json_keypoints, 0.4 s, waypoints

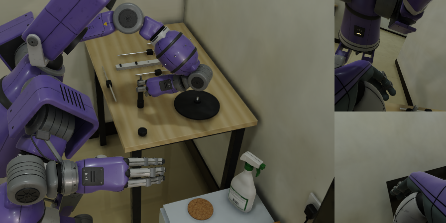R 244 -421 366, 72 42 -55, 67 -63 40, 96, tips 15 -12 123, 21 106 124, 4 106 125, -13 107 122. L 448 118 149, -12 80 -59, 99 15 1, 35, tips 15 -22 124, 24 -72 125, 6 -72 125, -10 -40 66. Base. Camera 79 -971 997, 29 71 -65, 94 -34 5
{"right": {"points": [157.1, -471.1, 431.8, 204.8, -384.2, 342.7, 282.5, -457.2, 388.6], "thumb": [14.9, -12.0, 123.1], "index": [21.1, 105.6, 124.2], "middle": [3.9, 106.3, 125.3], "ring": [-12.5, 106.7, 121.6]}, "left": {"points": [461.9, 22.2, 220.3, 474.8, 122.1, 149.6, 420.3, 113.7, 149.2], "thumb": [15.0, -21.6, 123.9], "index": [23.9, -72.0, 125.1], "middle": [6.4, -71.6, 124.8], "ring": [-9.7, -39.9, 66.1]}, "base": [0.0, 0.0, 0.000]}

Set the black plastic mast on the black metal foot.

{"right": {"points": [157.2, -471.0, 431.8, 204.9, -384.2, 342.7, 282.5, -457.1, 388.6]}, "left": {"points": [490.9, 56.3, 250.5, 471.6, 141.2, 163.0, 423.0, 110.7, 163.0], "thumb": [15.2, -21.1, 123.9], "index": [23.9, -72.9, 125.1], "middle": [6.4, -73.6, 124.8], "ring": [-9.7, -39.9, 66.2]}, "base": [-0.3, -0.2, 0.000]}
